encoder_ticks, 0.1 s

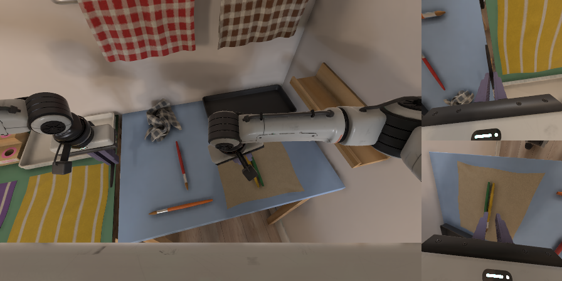R joints 69 19 -96 104 52 -101 72, 426 -107 49, 25 -31 -92, -21 91 -37, 22. L joints 96 63 -121 117 69 -62 73, 415 306 62, 16 4 -99, -22 98 0, 11. Torso joints 377. Base. Head 0 56. Camera 141 0 573, 56 0 -83, 0 -100 0
2834,2260,954,3228,2636,904,2867,22,3135,2766,666,3384,2838,1338,2880,11,377,0,0,2048,2048,2684

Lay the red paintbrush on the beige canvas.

2846,2244,975,3222,2667,920,2865,25,3135,2767,666,3385,2839,1337,2880,6,376,0,0,2048,2048,2684
